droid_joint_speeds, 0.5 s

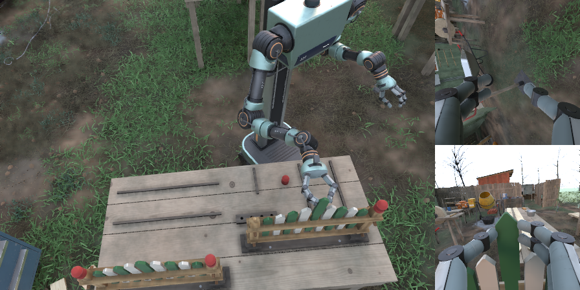R joints 9 26 109 -34 -46 144, 642 -465 401, 86 -51 1, -51 -86 -2, 28, tips 0 -23 145, 12 22 146, -12 23 146. L joints -23 9 137 0 -64 9, 456 264 208, 77 4 -64, -64 -1 -77, 48, tips 0 33 145, 12 -32 146, -12 -32 146. Torso joints 752. Base. Camera 813 -914 1323, -50 26 -82, 56 83 -8

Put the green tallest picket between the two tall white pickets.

[-0.05, -0.05, -0.09, -0.14, 0.10, 0.12, 0.90, 0.000, 0.000, 0.000, 0.000, 0.000, 0.000, 0.000, 0.000, 0.000, 0.00, 0.00, 0.00, 0.00, 0.00, 0.00, 0.62, 0.000, 0.000, 0.000, 0.000, 0.000, 0.000, 0.000, 0.000, 0.000, 0.000, 0.000, 0.000, 0.000]
